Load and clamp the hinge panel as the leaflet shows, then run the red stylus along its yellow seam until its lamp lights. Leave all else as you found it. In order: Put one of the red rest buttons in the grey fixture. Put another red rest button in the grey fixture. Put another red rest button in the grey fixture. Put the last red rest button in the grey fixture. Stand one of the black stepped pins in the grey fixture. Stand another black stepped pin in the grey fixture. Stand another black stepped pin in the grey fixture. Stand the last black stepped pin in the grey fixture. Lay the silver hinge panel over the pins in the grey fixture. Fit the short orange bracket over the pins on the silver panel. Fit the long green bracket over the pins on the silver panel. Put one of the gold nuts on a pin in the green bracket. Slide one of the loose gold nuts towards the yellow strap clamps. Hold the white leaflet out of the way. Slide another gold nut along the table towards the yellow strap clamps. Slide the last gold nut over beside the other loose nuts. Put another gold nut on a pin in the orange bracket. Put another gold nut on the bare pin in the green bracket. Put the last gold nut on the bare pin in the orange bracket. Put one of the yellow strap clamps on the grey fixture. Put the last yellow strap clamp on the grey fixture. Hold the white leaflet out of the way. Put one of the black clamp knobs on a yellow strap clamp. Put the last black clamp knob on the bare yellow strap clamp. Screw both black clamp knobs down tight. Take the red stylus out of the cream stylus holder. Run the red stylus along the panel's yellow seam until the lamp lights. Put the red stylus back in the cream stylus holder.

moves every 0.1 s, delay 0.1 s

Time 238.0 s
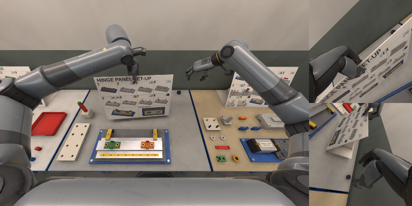C552 R560600375509597524404501529054t517513624i527583625m506583625r487541566e612573279 L473593362502596472496472404000t517461623i524447625m506449623r487452621e399557298 E500552

R494547527506502499500t500494500i500502500m500501500
R494549525505502499500
R494550524505501499500r500500501
R494550524505501499500m500501500
R495551524505502499500
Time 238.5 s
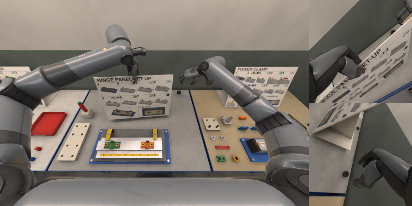C552 R556624391512594532405501532053t517512623i527582625m506581624r487540566e601582286 L473593362502596472496472404000t517461623i524447625m506449623r487452621e399557298 E500552

R495549523505502499500
R495546522505501499500
R496539518504501499500
R496529512
R498516507502501500500
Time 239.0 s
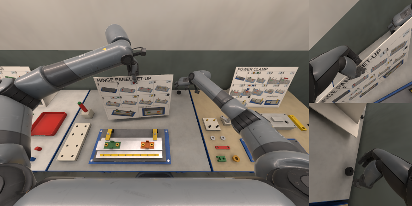C552 R554649404514591538406500534054t517512623i527582625m506582624r487540567e586589293 L473593362502596472496472404000t517461623i524447625m506449623r487452621e399556298 E500552

R500506502
hold
hold
R500502500
R498510501
